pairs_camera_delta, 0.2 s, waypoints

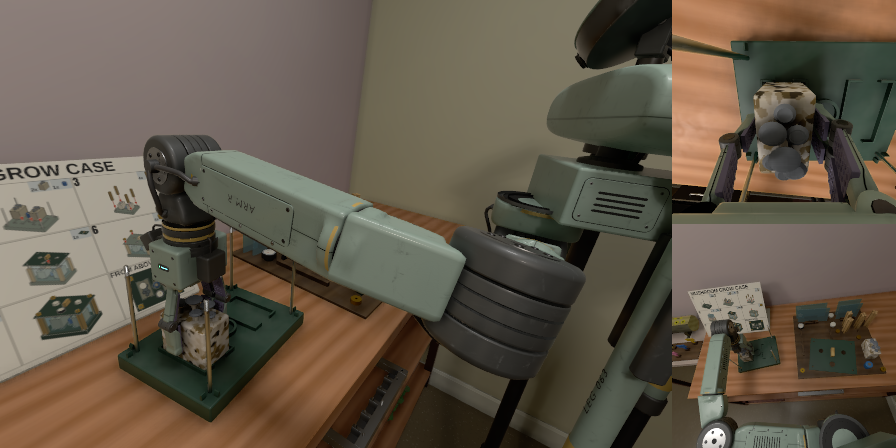R -210 155 466, -11 93 35, 41 -28 87, 61. Base. Camera 395, 11 -93 -34

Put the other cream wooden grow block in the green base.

position x=+2 y=-15 z=-5 | base forward=+0 left=+0 turn_left=+0.0
